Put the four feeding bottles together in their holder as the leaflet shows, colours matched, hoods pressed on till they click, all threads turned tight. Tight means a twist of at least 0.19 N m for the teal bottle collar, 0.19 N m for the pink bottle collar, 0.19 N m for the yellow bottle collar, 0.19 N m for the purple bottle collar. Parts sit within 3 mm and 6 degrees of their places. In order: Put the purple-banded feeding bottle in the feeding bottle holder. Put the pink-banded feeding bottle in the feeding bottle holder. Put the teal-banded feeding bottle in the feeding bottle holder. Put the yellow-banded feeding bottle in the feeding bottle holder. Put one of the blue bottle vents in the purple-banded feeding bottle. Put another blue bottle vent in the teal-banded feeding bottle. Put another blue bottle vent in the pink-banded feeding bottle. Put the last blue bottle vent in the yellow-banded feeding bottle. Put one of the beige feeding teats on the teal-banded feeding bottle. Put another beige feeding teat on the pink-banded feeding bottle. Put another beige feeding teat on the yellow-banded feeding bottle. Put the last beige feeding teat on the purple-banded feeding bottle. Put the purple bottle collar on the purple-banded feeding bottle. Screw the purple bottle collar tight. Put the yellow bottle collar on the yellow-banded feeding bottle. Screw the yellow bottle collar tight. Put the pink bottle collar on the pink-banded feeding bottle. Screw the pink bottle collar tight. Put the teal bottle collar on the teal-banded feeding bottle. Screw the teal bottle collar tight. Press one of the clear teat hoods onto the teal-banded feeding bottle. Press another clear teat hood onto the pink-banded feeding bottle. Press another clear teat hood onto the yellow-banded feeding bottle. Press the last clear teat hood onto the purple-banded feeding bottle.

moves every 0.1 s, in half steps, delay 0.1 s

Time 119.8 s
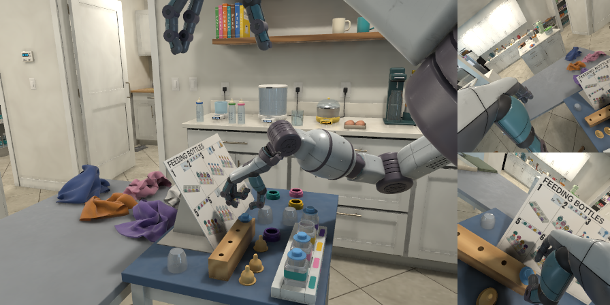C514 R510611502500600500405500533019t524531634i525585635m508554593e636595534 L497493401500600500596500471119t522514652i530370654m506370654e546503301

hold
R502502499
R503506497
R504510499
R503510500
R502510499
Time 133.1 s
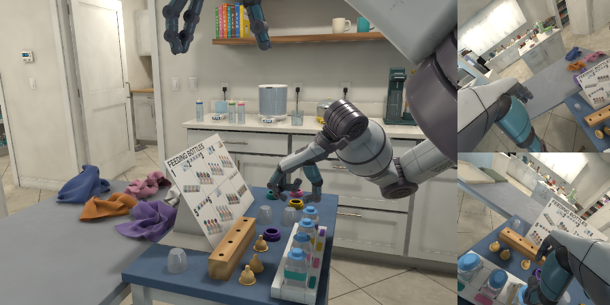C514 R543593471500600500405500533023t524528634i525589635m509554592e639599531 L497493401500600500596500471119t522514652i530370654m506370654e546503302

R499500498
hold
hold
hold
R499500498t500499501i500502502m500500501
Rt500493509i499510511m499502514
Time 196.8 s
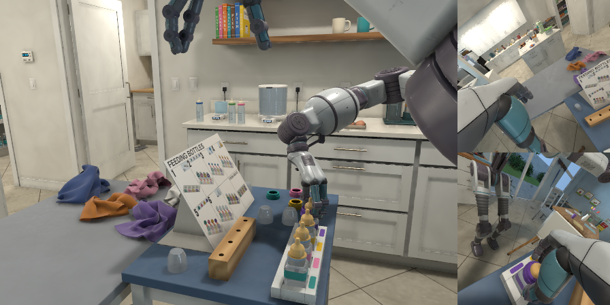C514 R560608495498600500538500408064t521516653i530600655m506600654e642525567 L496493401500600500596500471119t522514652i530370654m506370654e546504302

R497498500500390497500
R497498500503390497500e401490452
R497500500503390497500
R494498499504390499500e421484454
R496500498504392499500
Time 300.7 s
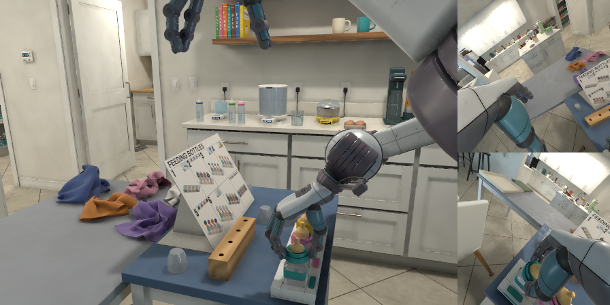C514 R537608433501600499405501531047t522523653i529590654m506590654e610578529 L497493401500600500596500471119t522514652i530370654m506370654e546503301

R498504501504564499500
R500504500504534499500
hold
R501504502503502500500
hold
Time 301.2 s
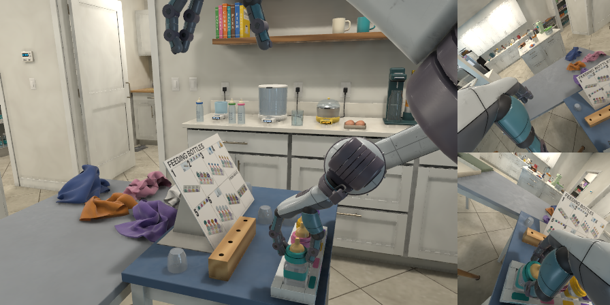C514 R537607433500600500418500557047t522523653i529590654m506590654e605582519 L497493401500600500596500471119t522514652i530370654m506370654e546503301

Rt503520497i500487498m500493499
R500504500t501509499i500494499m500497499
Rt499500500i499500500m500500499
Rt499500500i500501500m500501500
Rt500499500i500501500m500501500
R500502500i500501500m500501500
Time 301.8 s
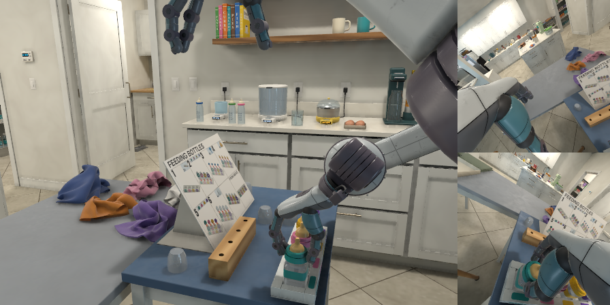C514 R537608433500600501418500558050t522521653i530592654m506592654e605582519 L497493401500600500596500471119t522514652i530370654m506370654e546503301

Rt500499500i500502500m500502500
R500500500500482500500t500495500i500506500m500507500e505484522
R502498499500458500500t500493500i500507500m500507500
R504498499499428498500t500495500
R506498501499404498500t500499500e553448594
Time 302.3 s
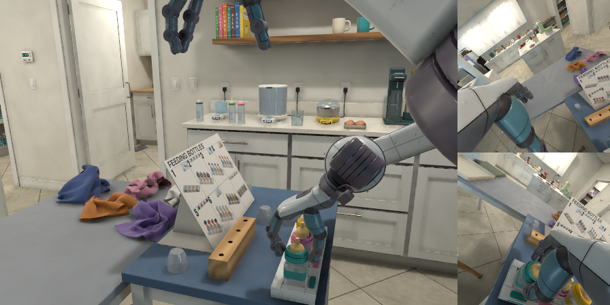C514 R537608432501600502403501526064t522515653i530599654m506599654e608578527 L496493401500600500596500471119t522514652i530370654m506370654e546503301

R504498502497390500500
R504498502496388498500
R504498502494394499500e545442571
R501496502494404499500
R500496503494410499500
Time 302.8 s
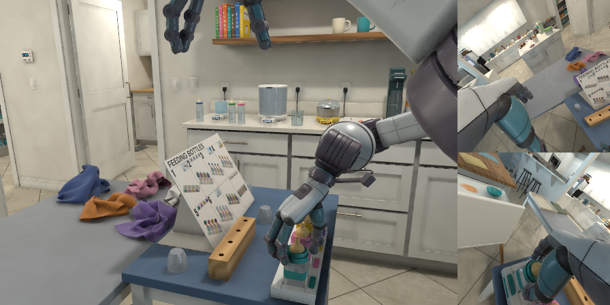C514 R538608433500600504416502446063t522516653i529599654m506599654e618563545 L497493401500600500596500471119t522514652i530370654m506370654e546503302

R498498501493416498500e499450521
R500498503495420497500e486448511
R500498503496420498500 L500500500
R498498501496418498500
R498500501497416497500
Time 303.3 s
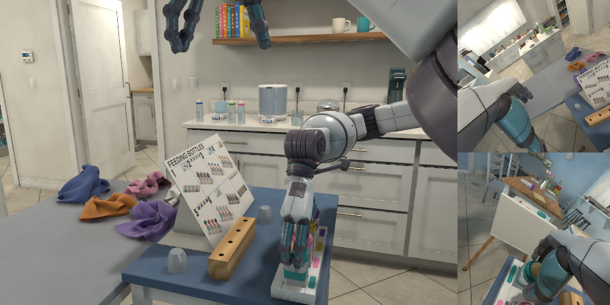C514 R539608433499600501473501404063t522516653i530599654m506599654e615554547 L497493401500600500596500471119t522514652i530370654m506370654e546503302

R498498501499412498500e446488462
R498498501499406498500
R497498500500402497500e427486439
R497500500500394497500
R496498501502388499500e416482413
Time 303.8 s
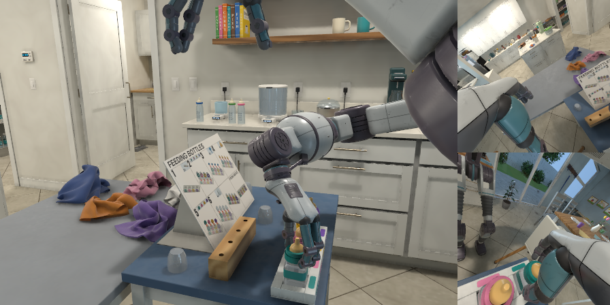C514 R538608434498600499561500421063t522516653i530599654m506599654e600552534 L497493401500600500596500471119t522514652i530370654m506370654e546503302

R497500500503386497500
R496496498503386497500e421468410
R497498497503384497500e422430417
R496498498503388500500e424380425
R496494498503406500500e437364435
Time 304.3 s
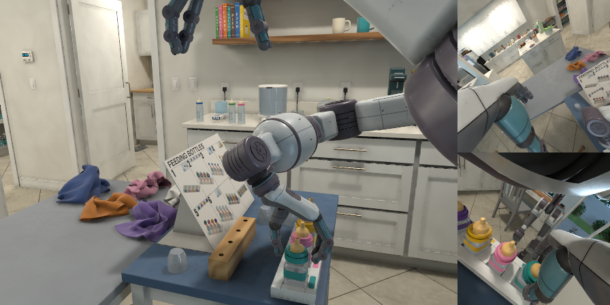C514 R538608434499600498600500497063t522516653i530599654m506599654e581539515 L496493401500600500596500471119t522514652i530370654m506370654e546503302

R497496500504430499500e457398447
R498498501503462497500
hold
hold
R500500500501500502500
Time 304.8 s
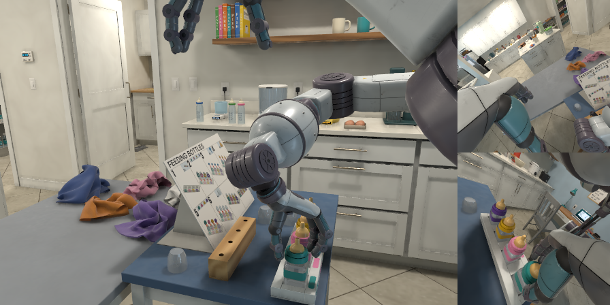C514 R537608434501600499596499529063t522516653i530599654m506599654e576526508 L497493401500600500596500471119t522514652i530370654m506370654e545503302

hold
R502500499t500501500
Rt500505500i500496500m500497500
Rt500506500i500495500m500495500
R498502501
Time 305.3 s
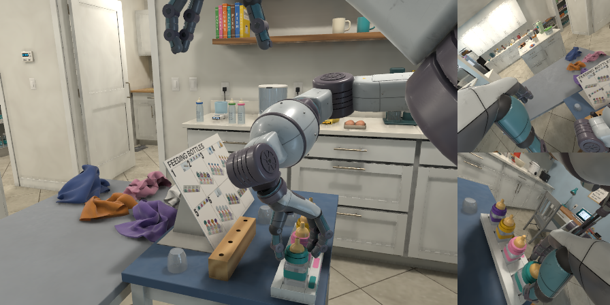C514 R538608434500600500596500529055t522520653i529596654m506596654e576526508 L497493401500600500596500471119t522514652i530370654m506370654e546503302

Rt499504500i500495500m500495500
Rt500504500i500495500m500496500
Rt500499500m500495500
Ri500501500m500495500
Rt500505500i500497500m500499500
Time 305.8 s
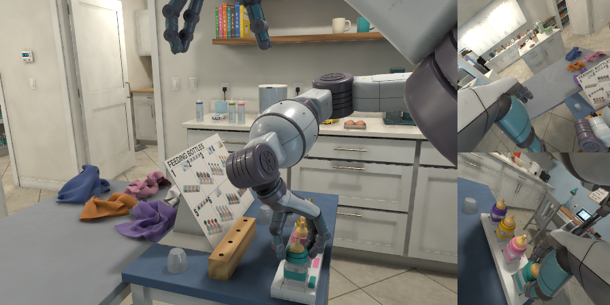C514 R538608434500600500596500529051t521520653i529592654m506590655e576526508 L497493401500600500596500471119t522514652i530370654m506370654e545503302

R500502500500516500500t501516498i500492499m500498499
R503502500500538500500t502524495i500487497m500496498e512506521
R506502501500568500500t502523495i500487497m500494498
R504502499498592501500t502523495i500485497m500492498e536516561
R504502499497608500500
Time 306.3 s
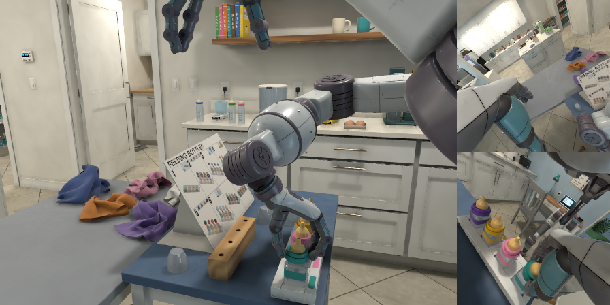C514 R538608434499600500598501478047t521524653i530591654m506591654e580529515 L496493401500600500596500471119t522514652i530370654m506370654e546503301

R504502499497612500500e558514587
R504502499497612500500
R503502497497612500500e573500593
R502502496497612500500
R500502497497610503500e573480580
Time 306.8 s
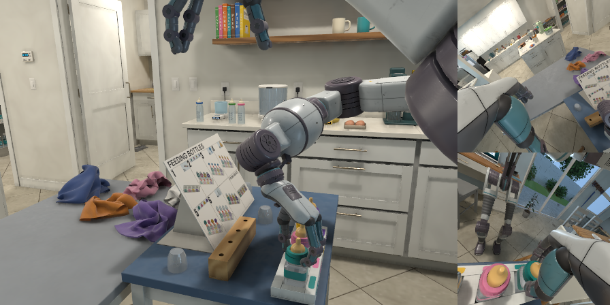C514 R538608433500600502546501411047t521524653i530590654m506591654e595529536 L497493401500600500596500471119t522514652i530370654m506370654e546503301

R500502497497600503500e562468566
R502502499496584501500
R500502497496572501500e532456533
R499502498498566501500
R500502497500560503500
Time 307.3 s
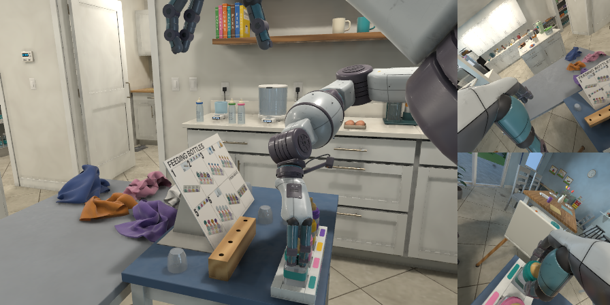C514 R538608433500600501474501403047t521524653i530590654m506591654e605519546 L497493401500600500596500471119t522514652i530370654m506370654e545504302

R502502499500556503500e513470510
R502502499498554501500
R500502500500556500500
R499502498501558502500
R499502498501562502500
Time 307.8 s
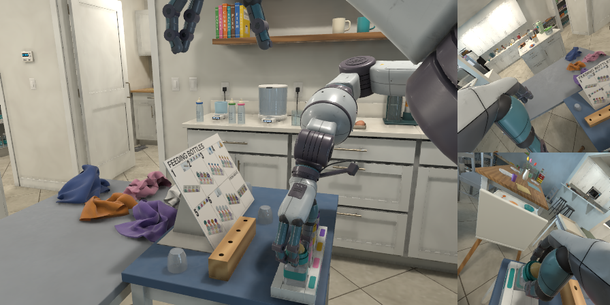C514 R538609433500600501428500431047t521524653i530590654m506591654e608517548 L497493401500600500596500471119t522514652i530370654m506370654e546503302

R499502498501566502500
R499502498501574502500
R497502500501586502500e473558470
R497502500501598502500
R496502498503606500500e436546434
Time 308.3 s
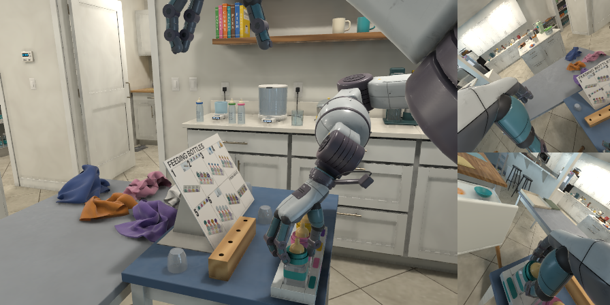C514 R537608433500600499401500487047t521524653i530590654m506591654e604532544 L497493401500600500596500471119t522514652i530370654m506370654e546503302

R497502500504610499500
R497502500506612501500e422548404
R498502501506612501500
R500502500504612499500e428522399
R500502500506606498500e429472406
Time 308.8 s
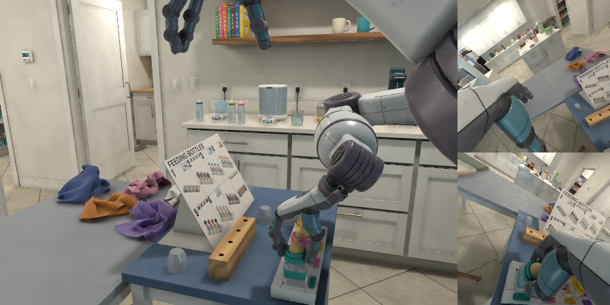C514 R537609433500600498433501575047t521524653i530590654m506591654e588544524 L497493401500600500596500471119t522514652i530370654m506370654e545503302

R498502501506588498500e436436421
R498500501506562498500e456440446
R501500502503532497500
Rt503523496i499485497
hold
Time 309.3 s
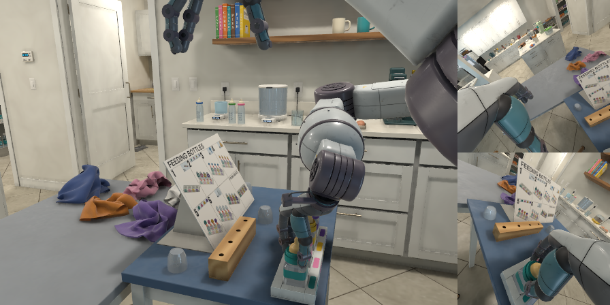C514 R537609433500600500474500597047t521524653i530590654m506591654e579534513 L497493401500600500596500471119t522514652i530370654m506370654e546503302

hold
R500500500t503520497i499488498m500494499e496482495
Rt501508499i500495499m500497499e495472497
R500498500t499500500i501500500m500501500
Rt499499500i500501500
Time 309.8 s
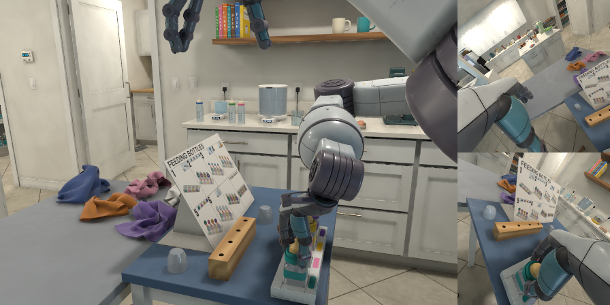C514 R537609433501600501474500596048t522522653i530591654m506591654e578530512 L497493401500600500596500471119t522514652i530370654m506370654e546503301

Rm500501500
R500500500500498500500t500500499i500501500m500501500
R502500499500478500500t500498500i500502500m500503500
R500498497500454500500t500495500i500507500m500506500e509470521
R500498497500426500500t500494500i500507500m500506500
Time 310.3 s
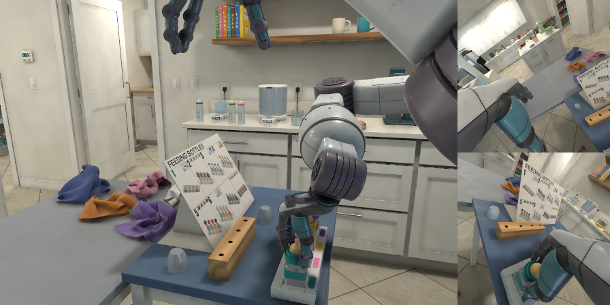C514 R537609433501600501460499591055t521519653i530595655m506595654e579528514 L496493401500600500596500471119t522514652i530370654m506370654e546503302

R503496497498408501500t500496500e532444559
R504500499497398500500t500499500m500502500
R503498500497396500500e557448583
R503498500497396500500e565454586
R503496500496396501500e571456584
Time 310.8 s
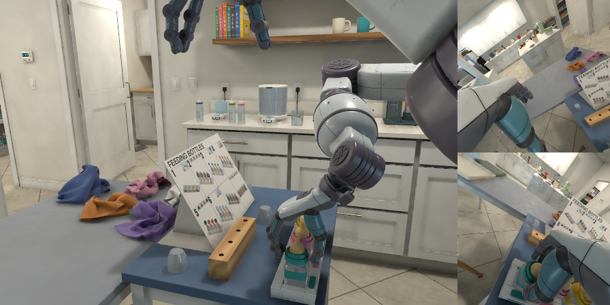C514 R537608433501600502404500529063t521516653i530600655m506599654e590515530 L497493401500600500596500471119t522514652i530370654m506370654e546503302

R504500502496394501500
R503498503496396501500e566456565
R504500502496400498500
R503498500496406498500e524418511
R500498503496420498500e508422491
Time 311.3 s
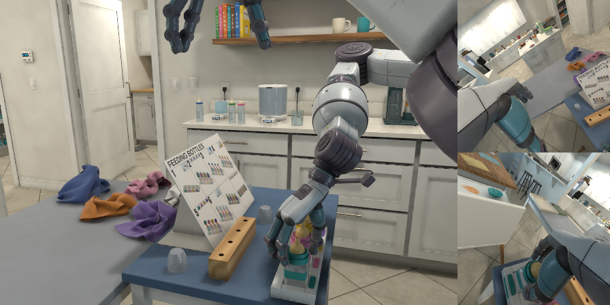C514 R539609433500600503417501444063t521516653i530600655m506599654e601501541 L497493401500600500596500471119t522514652i530370654m506370654e546503301

R497496503494436499500e500434484
R498498501496456498500e495456484
R498500501497478500500
hold
hold
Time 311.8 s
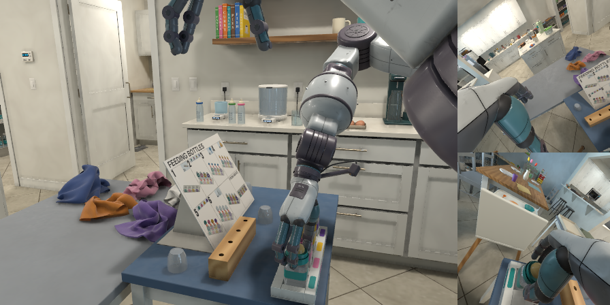C514 R538608433499600501440500420063t521516653i530600655m506599654e601492538 L496493401500600500596500471119t522514652i530370654m506370654e545504302

hold
hold
hold
hold
R500502500
hold
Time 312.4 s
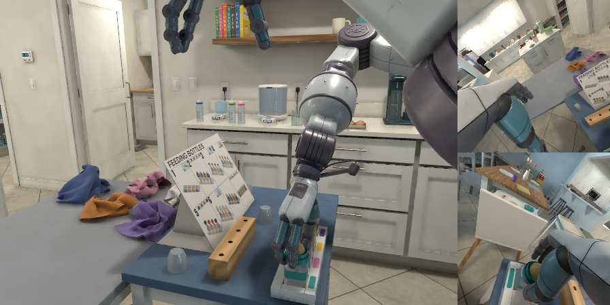C514 R538609433499600501440500420063t521516653i530600655m506599654e601492538 L497493401500600500596500471119t522514652i530370654m506370654e545504302

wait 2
Rt500504500i500497500m500497500
R500502500t500506500i500495500m500495500e504514507
Ri500495500m500495500e502516506
Rt500504500i500495500m500495500
Rt500504500i500495500m500495500
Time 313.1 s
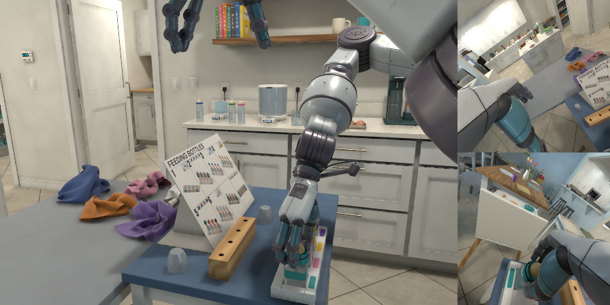C514 R538609433499600501440500420052t521521653i530594655m506594654e601494539 L497493401500600500596500471119t522514652i530370654m506370654e546503301

Ri500495500m500495500
Rt500499500i500499500m500499500
R502500499499504498500t501508499i500496499m500498499
R500502497499520498500t501517497i500491498m500496498e513550525
R499502498500542500500t502524495i500487497m500493498
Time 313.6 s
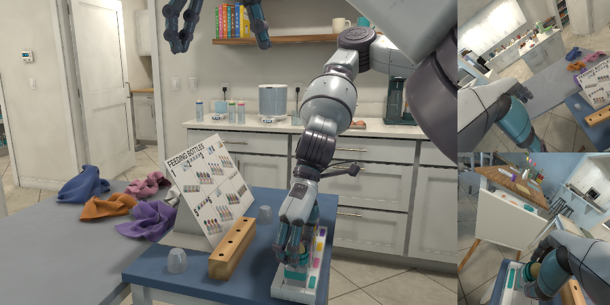C514 R538609433500600500436500423048t521523653i530591654m506592654e602497541 L497493401500600500596500471119t522514652i530370654m506370654e546503301

R497504500503562500500t502522496
R496502498501576502500t503522496i499486498m501492499e500588510
R496500498501586502500
R496500498501592502500e469560474
R496502498501596502500
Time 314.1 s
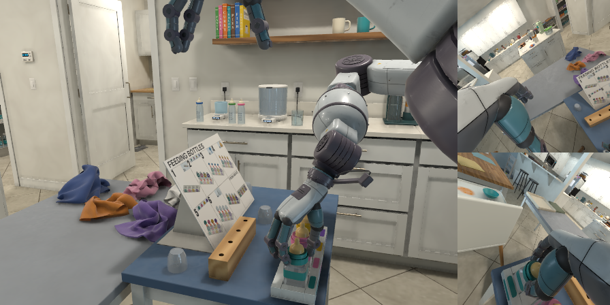C514 R538609433501600500402501478047t521524653i530591655m506591655e602517543 L497493401500600500596500471119t522514652i530370654m506370654e546503302

R496502498504598502500e437542435
R497502500504600502500e431540422
R497502500504600499500e428524412
R500502500504598499500e434524412
R498502501504598499500e438510411
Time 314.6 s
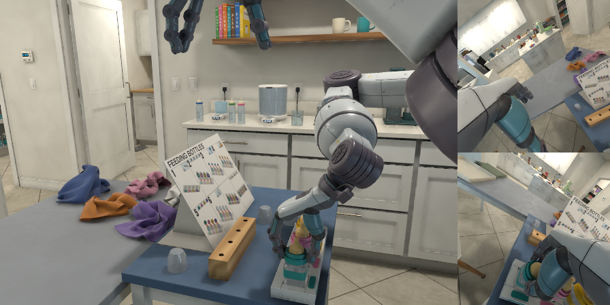C514 R537609433500600499425501566047t521524653i530591655m506591655e587526526 L497493401500600500596500471119t522514652i530370654m506370654e546503302

R500502500504588499500e443482415
R500502500504572499500e452456425
R500500500503546497500e468460448
hold
hold
